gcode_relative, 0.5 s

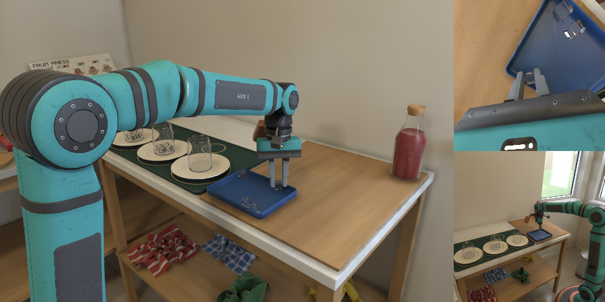R 667 -48 49, -10 -8 -99, -63 77 0, 21. Camera -60 -451 500, 72 57 -40, 61 -79 -4

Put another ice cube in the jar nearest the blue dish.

G91 G1 X2.1 Y99.7 Z53.8 A4.4 B0.4 C15.5 S18.2
